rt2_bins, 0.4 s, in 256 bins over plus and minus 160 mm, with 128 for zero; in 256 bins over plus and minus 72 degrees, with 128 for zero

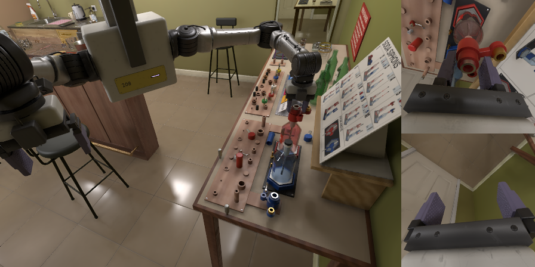R 567 -253 485, 0 0 -100, 0 100 0, 94. L 462 490 250, 0 0 -100, 64 77 0, 44. Base. Camera 957 -108 751, -71 27 -65, 43 89 -10

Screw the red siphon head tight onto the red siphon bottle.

0 128 128 128 128 128 128 0 128 128 128 128 128 212 137 128 128 128
